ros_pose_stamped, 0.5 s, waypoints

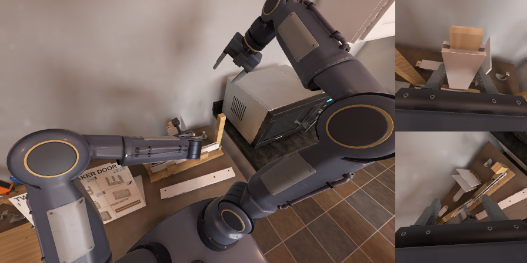R 431 -372 1365, 50 21 -84, -63 -58 -52, 80. L 456 -140 1098, 82 1 -57, 1 -100 -1, 57. Base. Head -29 49. Camera 41 -38 1597, 58 -32 -75, -48 -88 0
right_pose: {position: {x: 0.4306, y: -0.3725, z: 1.3646}, orientation: {x: -0.868, y: 0.408, z: -0.190, w: 0.210}}
right_gripper: {position: 0.0798}
left_pose: {position: {x: 0.4562, y: -0.1398, z: 1.0985}, orientation: {x: -0.887, y: -0.001, z: -0.462, w: 0.004}}
left_gripper: {position: 0.0566}
base: {forward: 0.0000, left: 0.0000, turn_left: 0.000}
head: {pan: -0.499, tilt: 0.850}

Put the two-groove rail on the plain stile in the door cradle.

right_pose: {position: {x: 0.4283, y: -0.3746, z: 1.3651}, orientation: {x: -0.868, y: 0.409, z: -0.190, w: 0.210}}
left_pose: {position: {x: 0.4540, y: -0.1415, z: 1.0994}, orientation: {x: -0.886, y: 0.000, z: -0.463, w: 0.005}}
left_gripper: {position: 0.0467}
base: {forward: 0.0275, left: 0.0217, turn_left: -0.093}
head: {pan: -0.500, tilt: 0.849}
